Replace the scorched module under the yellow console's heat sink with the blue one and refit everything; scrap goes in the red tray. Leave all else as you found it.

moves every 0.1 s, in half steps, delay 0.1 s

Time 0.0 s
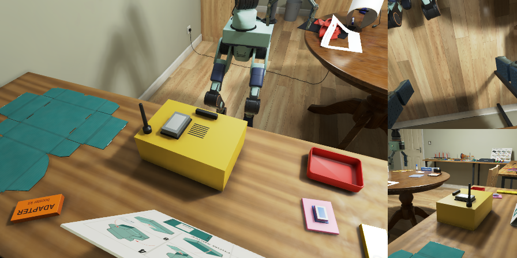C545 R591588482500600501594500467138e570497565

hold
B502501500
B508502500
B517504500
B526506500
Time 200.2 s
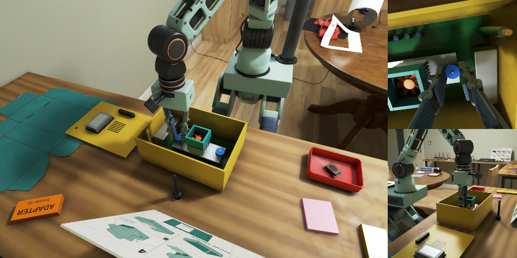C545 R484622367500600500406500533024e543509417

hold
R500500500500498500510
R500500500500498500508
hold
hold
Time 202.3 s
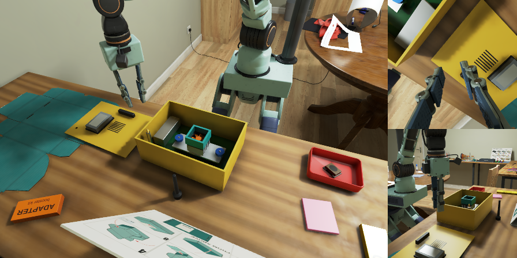C545 R450605392500600500414500450032e524510426

R424550553499440503500
R444548539499444503500
R469542522499454503500
R488526507499470503500
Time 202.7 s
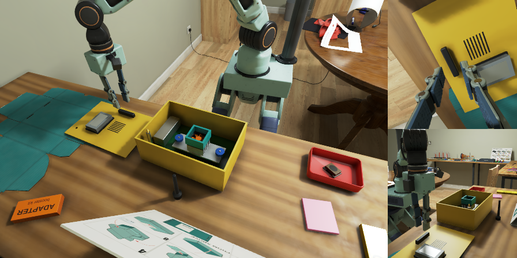C545 R431616405501600500446501416032e511517428

hold
hold
hold
R502512503
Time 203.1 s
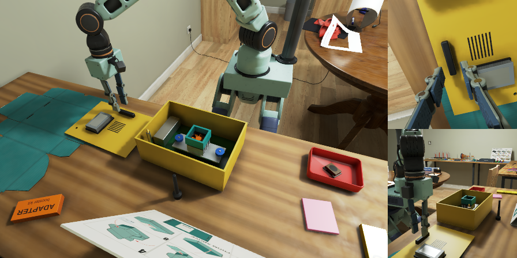C545 R429620406500600500457500409032e509518429

R503526505502502499500
R504532502
R500532500
R500526500
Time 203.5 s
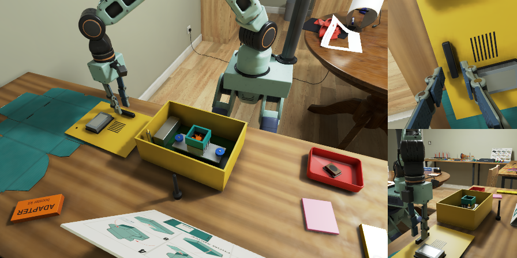C545 R430624407500600500457501410032e508519428

R500520500
hold
hold
R501500502
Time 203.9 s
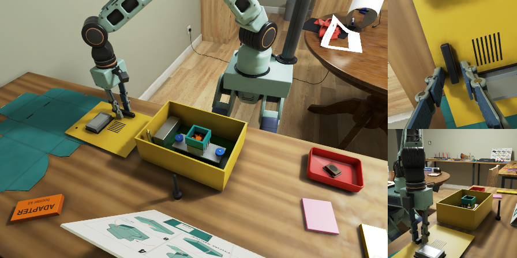C545 R430628407500600500457501410032e507520427

hold
R500500500500500500468
hold
hold
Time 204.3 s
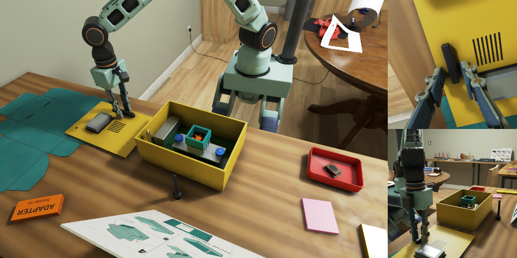C545 R430628407500600500457500410032e507520427

hold
hold
hold
R500496500
